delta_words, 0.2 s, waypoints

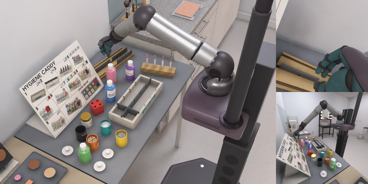R -180 1221 1513, 0 100 3, -64 -2 76, 14, tips 15 32 124, 23 61 125, 6 61 125, -10 40 66, -22 39 59. Base. Camera 1357, 0 71 71, 100 0 0

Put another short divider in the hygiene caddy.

R left 16 down 51 away 32 tipnear 1 ccw 9 tipleft 1 close 1t500500500i500499501m500500500r500500500l500500500 B500500500
